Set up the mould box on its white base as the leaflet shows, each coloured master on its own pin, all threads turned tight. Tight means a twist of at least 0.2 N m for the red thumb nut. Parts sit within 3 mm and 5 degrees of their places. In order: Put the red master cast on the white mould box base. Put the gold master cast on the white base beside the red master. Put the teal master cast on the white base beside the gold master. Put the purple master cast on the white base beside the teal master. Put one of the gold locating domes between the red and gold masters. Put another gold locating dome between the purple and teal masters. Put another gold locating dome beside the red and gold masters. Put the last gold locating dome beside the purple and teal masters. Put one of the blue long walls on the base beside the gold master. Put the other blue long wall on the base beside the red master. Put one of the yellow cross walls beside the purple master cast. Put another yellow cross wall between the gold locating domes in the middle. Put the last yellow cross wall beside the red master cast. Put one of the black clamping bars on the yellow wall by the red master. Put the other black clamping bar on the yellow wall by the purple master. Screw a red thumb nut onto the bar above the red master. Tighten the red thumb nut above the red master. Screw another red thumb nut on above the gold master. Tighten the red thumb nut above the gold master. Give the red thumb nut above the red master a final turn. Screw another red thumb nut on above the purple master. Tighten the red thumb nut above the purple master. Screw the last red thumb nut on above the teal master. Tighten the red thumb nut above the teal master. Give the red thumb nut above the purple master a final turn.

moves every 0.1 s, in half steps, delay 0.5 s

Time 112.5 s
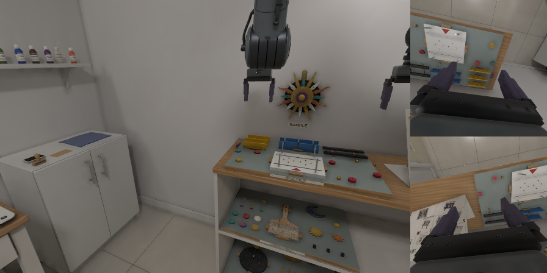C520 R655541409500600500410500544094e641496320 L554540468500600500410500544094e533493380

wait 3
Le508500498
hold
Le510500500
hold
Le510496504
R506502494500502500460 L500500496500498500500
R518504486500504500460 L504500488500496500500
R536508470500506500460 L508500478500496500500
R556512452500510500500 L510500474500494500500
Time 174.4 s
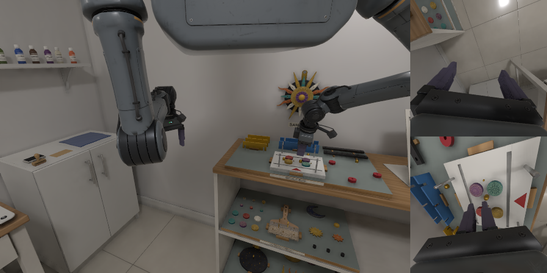C520 R601597456508593535457535417017e643510370 L459582448500600500417500444094e461541359

Re488512484
Re469530460
Re453542449
Re445544447
Re440542450
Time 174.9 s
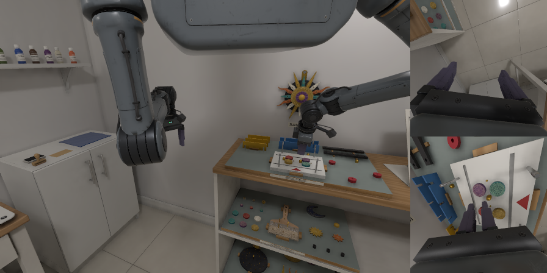C520 R602596456512592538458540418017e643510370 L459582448500600500417500444094e460541359

Re436540454
Re433538458
Re429536463
Re427532467
Re427528471
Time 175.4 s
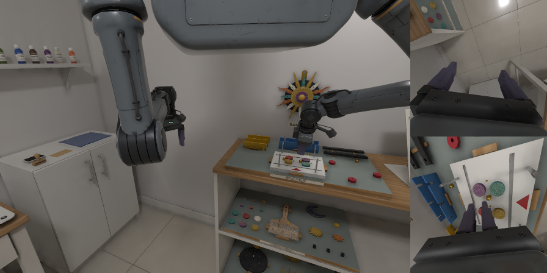C520 R602596456512592538458539418017e634518360 L459582448500600500417500444094e460541359

Re427524478
Re427522483
Re427518487
Re425516491
Re434512495
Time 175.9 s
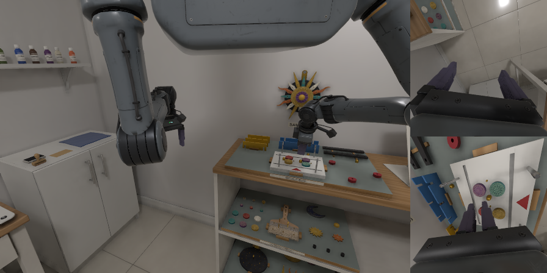C520 R602596456512592538458539418017e614528349 L459582448500600500417500444094e460541359

R500500500
hold
hold
hold
hold
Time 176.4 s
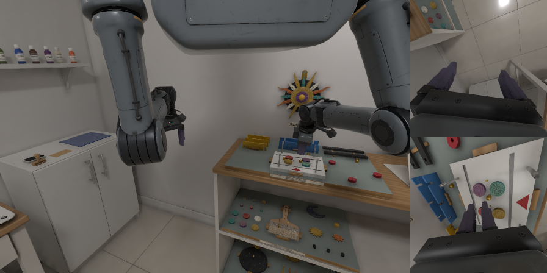C520 R602596456512592538458540418017e592534345 L459582448500600500417500444094e460541359

R500486500498500501511
R507470503494500501500
R522456522486500504500
R541454538478500506500
R554472552476500507500
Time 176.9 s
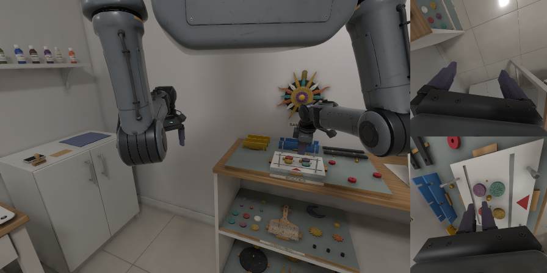C520 R602596456512592538458540418017e588535345 L459582448500600500417500444094e460541359

R564492560478500506500
R569510561478500506500
R564526557478500506500
R544552539478500506500
R527570519478500506500
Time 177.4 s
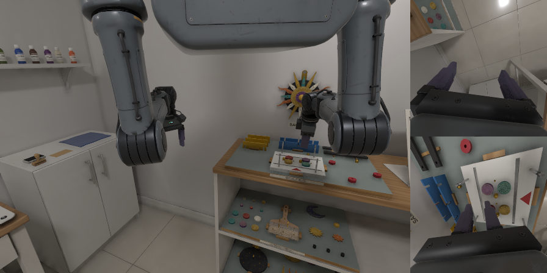C520 R607588460509595529457530415028e574540360 L459582448500600500417500444094e460541359

R512562505484500505500
R503540501491502501500
R497520499
R499508498500500500500
hold
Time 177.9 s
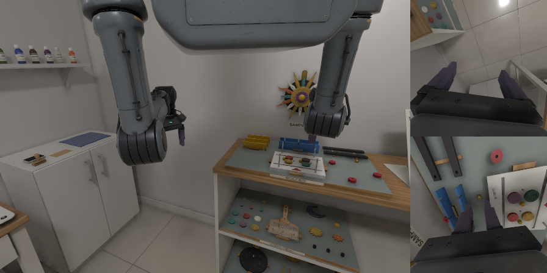C520 R623593475502600509456509410028e582541391 L460582448500600500417500444094e460541359

hold
R498498501
hold
R500508500
R498522501
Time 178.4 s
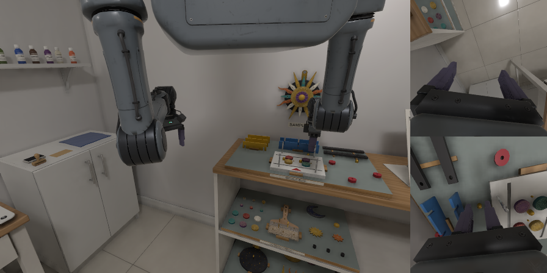C520 R624604475500600500456500410028e588539395 L459582448500600500417500444094e460541359

R497528499
R499526498498498501500
R500522500
R501518502
R500512500
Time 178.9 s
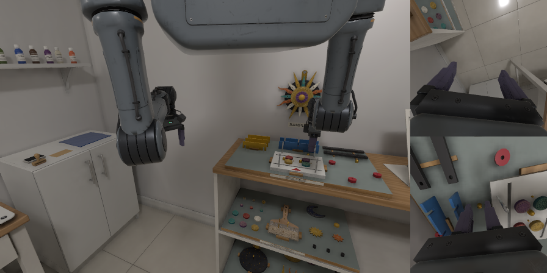C520 R624604475500600500456500410028e589539395 L459582448500600500417500444094e460541359

hold
hold
R500500500500500500472
hold
hold
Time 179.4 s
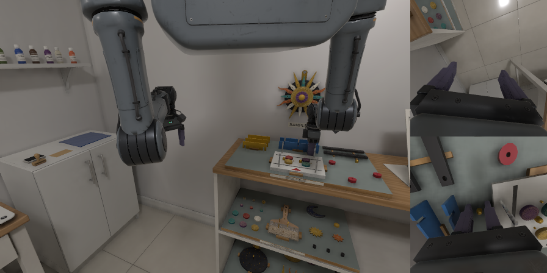C520 R624611475500600500457499410028e591539395 L459582448500600500417500444094e460541359

hold
hold
hold
R500498500
R500484500
R500464500
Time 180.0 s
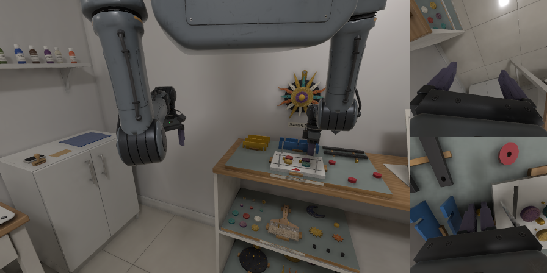C520 R624611475500600499457499410012e591539395 L459582448500600500417500444094e460541359

R493438497
R483424487
R456448466
R430482444
R415500432
R416504433500500500500
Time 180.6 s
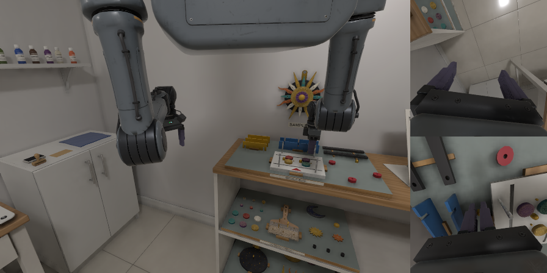C520 R624606475500600500457500410012e590539395 L460582448500600500417500444094e460541359

R427512443
R440522454
R465528472
R488528491
R500516500
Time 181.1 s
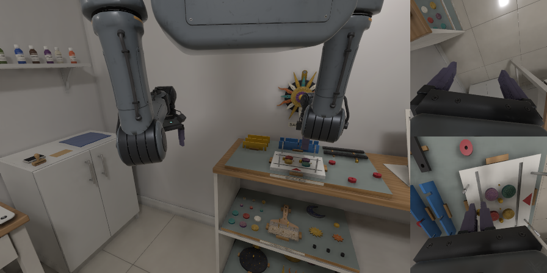C520 R608596463500600500457500410012e575542384 L459582448500600500417500444094e460541359

R501504502
hold
hold
R500508500
R502518499
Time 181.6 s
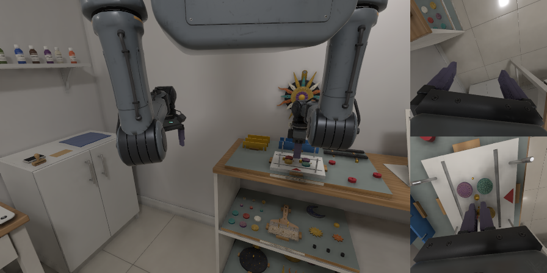C520 R597602455500600500457500410012e573542370 L459582448500600500417500444094e460541359

R502520499500502500500
R500516500
R500512500
R500512500
hold
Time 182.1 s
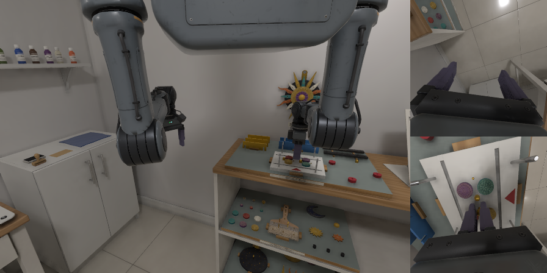C520 R597604455500600500457500410012e573542370 L459582448500600500417500444094e460541359

hold
R500500500
hold
hold
hold
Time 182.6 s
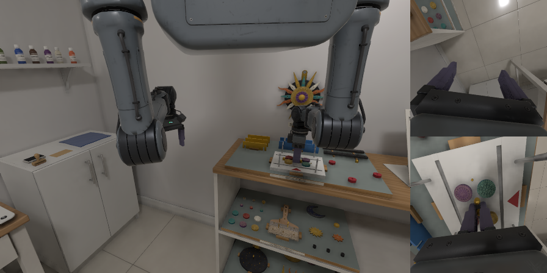C520 R597607455500600500456500410012e576542370 L459582448500600500417500444094e460541359

R500500500500500500510
R500500500500500500506
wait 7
R500486500
R502470499
R525462499500510500500
R557460499500524500510
R585472498500536500500
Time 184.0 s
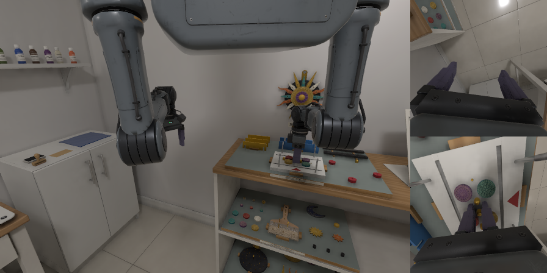C520 R597607455500600500456500410018e576542370 L459582448500600500417500444094e460541359

R603488497499544498500
R609498496499548498500
R610500497500548500500
R610500497500548500500
R610500497499548498500
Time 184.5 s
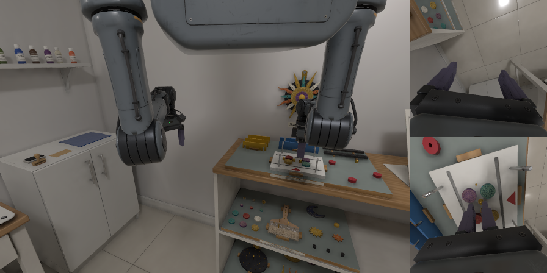C520 R603600454500600500448500415018e571542372 L459582448500600500417500444094e460541359

R609498496499546498500
R609498496499546498500
R606502498501546497500
R601506498501544497500
R568518497500530500500
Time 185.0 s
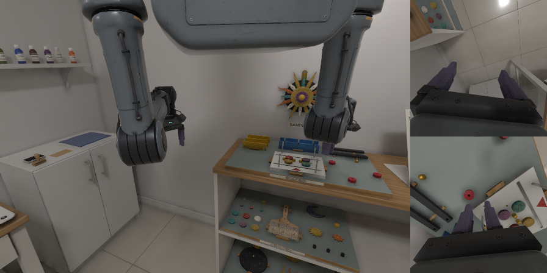C520 R633598453499600500416499446028e578542383 L459582448500600500417500444094e460541359

R531530498500514500500
R506526499
hold
hold
hold
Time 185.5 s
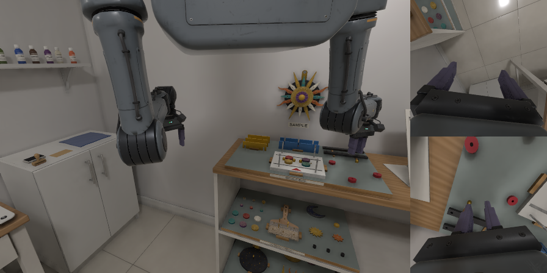C520 R662599452500600500401500487028e595538392 L459582448500600500417500444094e460541359

hold
R498514501
R499526503
R498528501502498499500
R500524500
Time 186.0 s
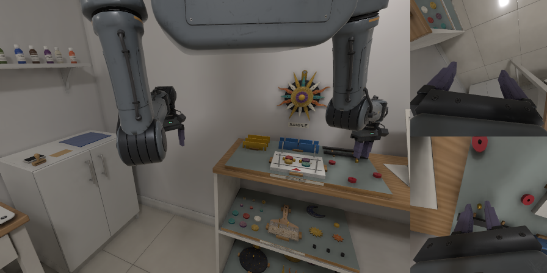C520 R667603452500600500400500494028e599537393 L459582448500600500417500444094e460541359

R499522498500500500500
R500516500500500500472
hold
R500502500
hold
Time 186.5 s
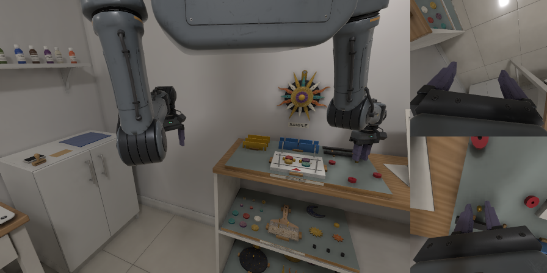C520 R666608452500600500400500493028e600537393 L459582448500600500417500444094e460541359

hold
hold
R498498501
R493486500500494500500
R480474498500484500500
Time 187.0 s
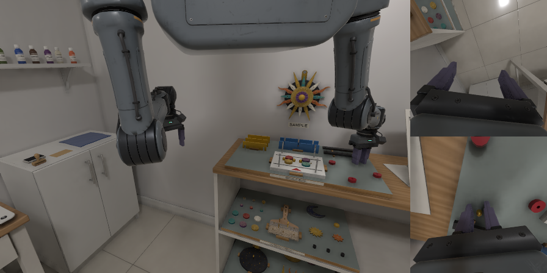C520 R666611452500600500400500492018e600537393 L459582448500600500417500444094e460541359

R446478495500466500500
R412486492498450501500
R392492487498444501500
R392492487500442500500
R393492489500440500500
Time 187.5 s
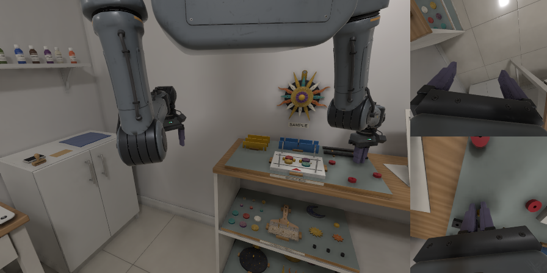C520 R665609452500600500401500489012e599537393 L460582448500600500417500444094e460541359

R393492489498440501500
R393492489498442501500
R399492490501446502500
R423494492501458502500
R450496495498472501500
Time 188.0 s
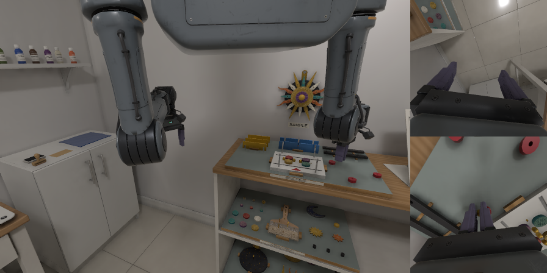C520 R640605449501600500418501443012e584541382 L459582448500600500417500444094e460541359

R477498497498486501500
R493500500
hold
hold
R501508502
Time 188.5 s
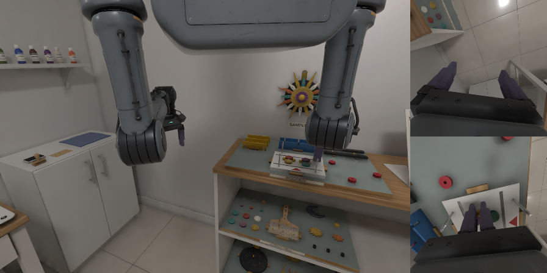C520 R615603447501600500453501412012e572542371 L459582448500600500417500444094e460541359

R501516502
R501516502501500502500
R501514502
R500514500
R502510499
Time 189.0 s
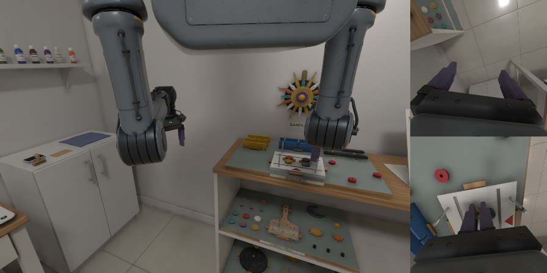C520 R613603447500600500456500410012e571542370 L459582448500600500417500444094e460541359

R500506500
hold
hold
R500500500
hold
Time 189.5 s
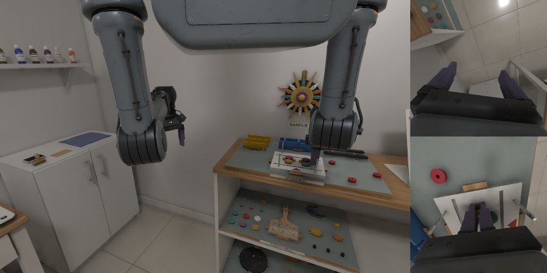C520 R613608447500600500457500410012e574542370 L459582448500600500417500444094e460541359

hold
hold
R500500500500500500510
R500500500500500500506
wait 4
R500494500
R500482500
R499464503
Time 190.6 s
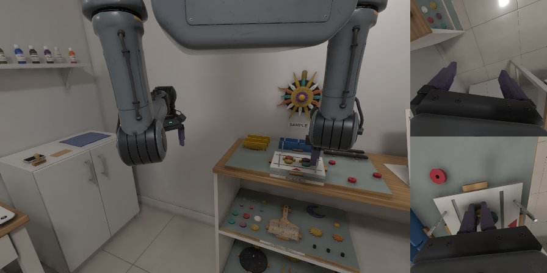C520 R613608447500600500456500410021e574542370 L459582448500600500417500444094e460541359

R502438511
R503426528
R507438559
R513460581499500498506
R516480593
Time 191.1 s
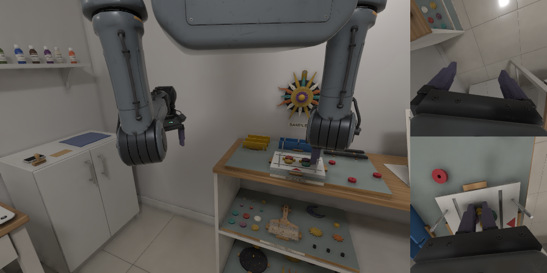C520 R613605447500600500456500410018e573542370 L459582448500600500417500444094e460541359

R513494597
R513500600
R513504597500498500500
R514514590
R512522574
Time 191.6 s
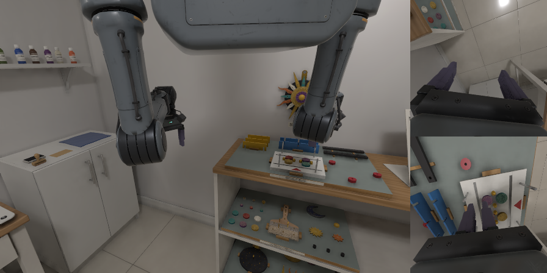C520 R616590464500600500457500410018e573541388 L460582448500600500417500444094e460541359

R506528545
R501526518503500501500
hold
R499504498
hold
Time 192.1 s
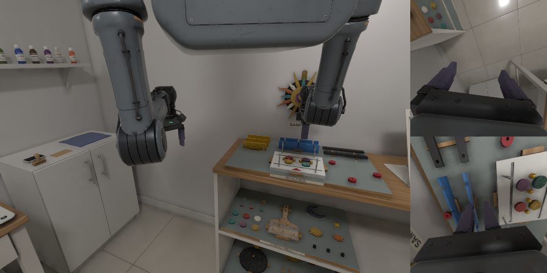C520 R619592487500600499457499410024e586537404 L459582448500600500417500444094e460541359

hold
R497516499
R497530499500502500500
R497536499
R500534500
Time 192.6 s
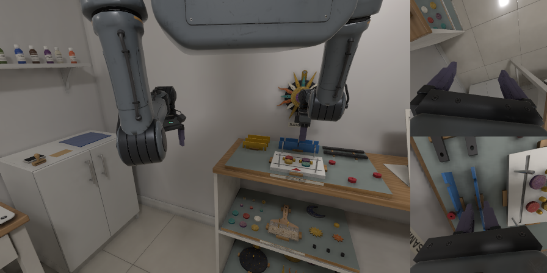C520 R620596491500600500457500410024e591535408 L459582448500600500417500444094e460541359

R500530500
R500524500
R500514500
R500504500
hold
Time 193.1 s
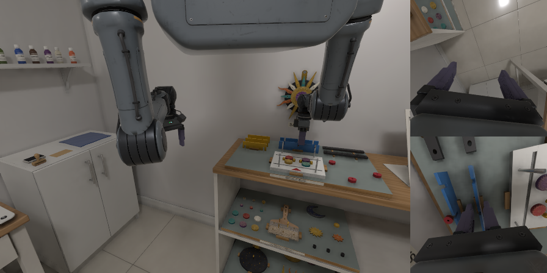C520 R619602491500600500457500410024e593534408 L459582448500600500417500444094e460541359

R500500500500500500476
hold
hold
hold
hold
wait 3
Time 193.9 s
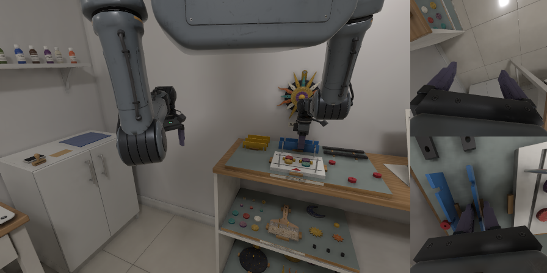C520 R619607491500600500457500410024e594534408 L459582448500600500417500444094e460541359

R500498500
R500484500
R499466498
R494442490
R487422478
R480422458
R472436437
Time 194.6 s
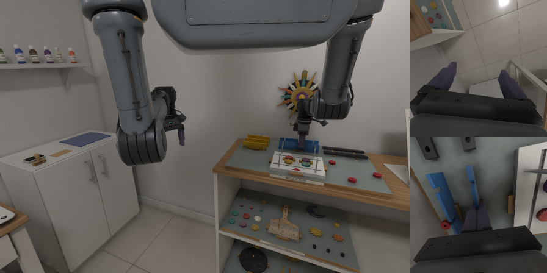C520 R619606491500600500457500410005e594534408 L459582448500600500417500444094e460541359

R465460421
R458482411
R456498407
R456506407
R457518412
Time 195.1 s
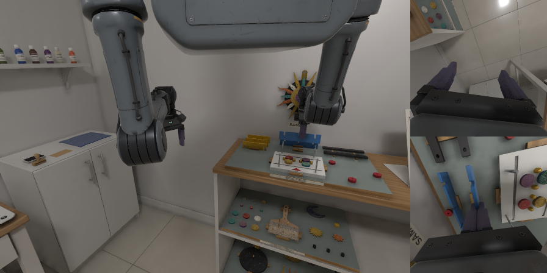C520 R617590486500600501457501410005e585537404 L459582448500600500417500444094e460541359

R459530415e473498404
R464544424e493496402
R470554434
R479546452
R487530470
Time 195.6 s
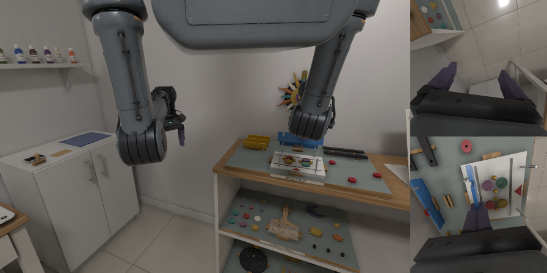C520 R605585463500600500456501410005e567541385 L459582448500600500417500444094e460541359

R495514487
hold
hold
R501508502
R500518500
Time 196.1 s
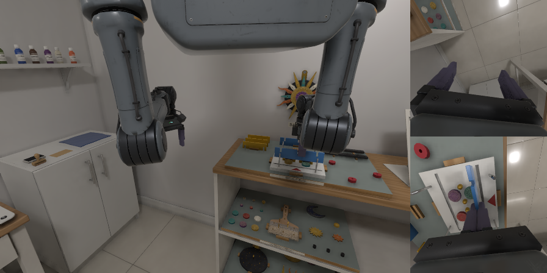C520 R596596443500600500457500410005e564540361 L459582448500600500417500444094e461541359

R500520500
R500518500
R501514502
R498512501
R498508501
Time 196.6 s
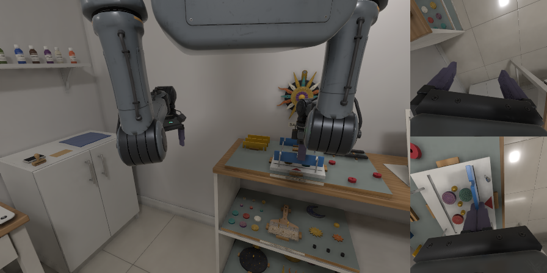C520 R595599442500600500457500410005e566540359 L459582448500600500417500444094e460541359

R500502500
hold
hold
R502500499500500500510
R500500500500500500509
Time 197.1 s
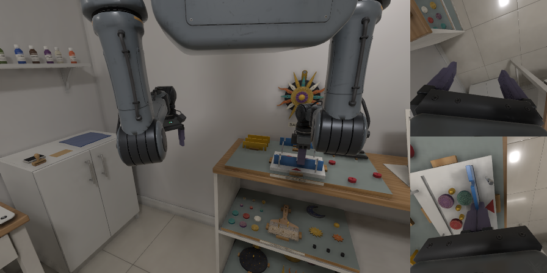C520 R595604442500600500456500410005e569540358 L459582448500600500417500444094e460541359

hold
hold
hold
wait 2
Re501498495
hold
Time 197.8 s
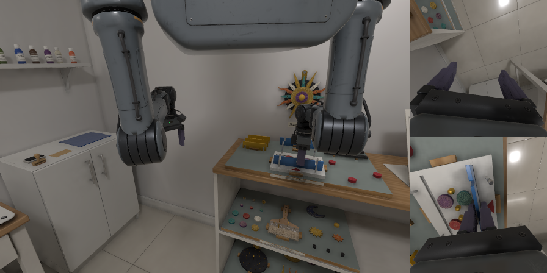C520 R595604442500600500456500410015e569540358 L459582448500600500417500444094e460541359

Re504498491
hold
Re506498490
hold
R500494500
R500478500e507500496
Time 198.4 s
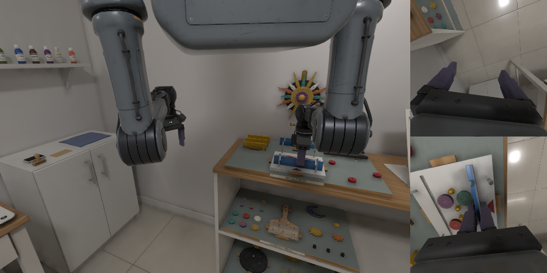C520 R595604442500600500456500410014e569539358 L459582448500600500417500444094e460541359

R501456502e504500495
R501430502
R513428518
R534456550
R549480575498502501510
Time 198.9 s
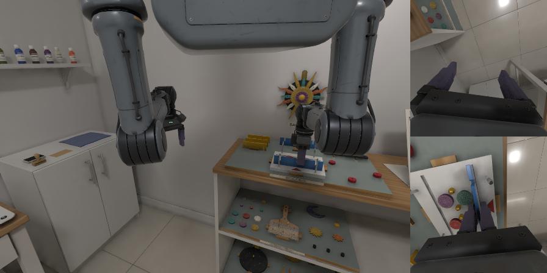C520 R595603442500600500456500410014e570539356 L459582448500600500417500444094e460541359

R556492583
R558498582
R558502582
R557500585
R557498585
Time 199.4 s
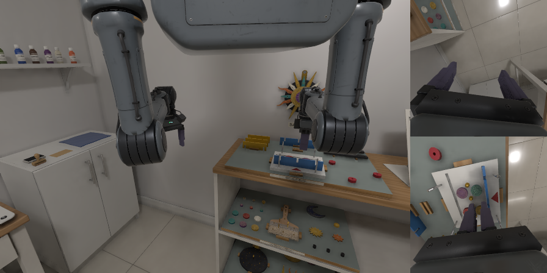C520 R600588449500600500456500410014e571540361 L459582448500600500417500444094e460541359

R556498583
R556500583
R556500583501502497500
R556500583
R549508571
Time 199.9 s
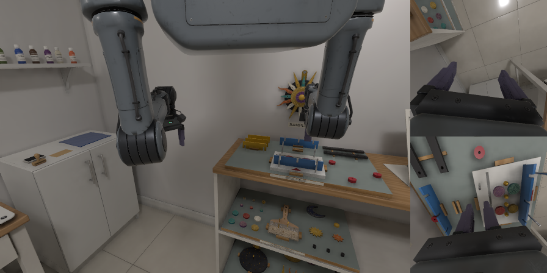C520 R617588472499600499456499410024e580541387 L459582448500600500417500444094e460541359

R532524546
R515538521
R504538507
R501524502
R500510500
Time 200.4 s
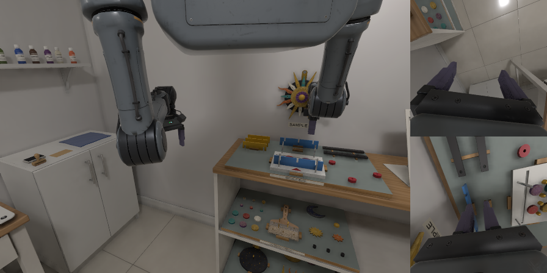C520 R633588495500600499455499411024e593533411 L459582448500600500417500444094e460541359

hold
hold
hold
R498514504501498502500
R498528504
